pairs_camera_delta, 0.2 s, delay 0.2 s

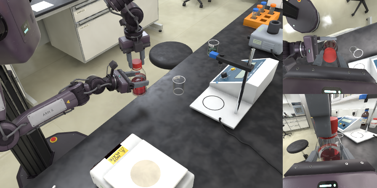R 0 -68 1065, 87 -15 48, 47 56 -68, 69. L -20 -125 1004, 6 74 67, 91 -31 26, 40. Camera 766, -6 -74 -66

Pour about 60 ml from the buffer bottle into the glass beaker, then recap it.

R: position x=+0 y=+1 z=+1 rotation rx=-0.1 ry=-0.1 rz=+0.2 grip=-10 | L: position x=-1 y=-2 z=-2 rotation rx=-1.2 ry=-11.9 rz=-11.0 grip=-10
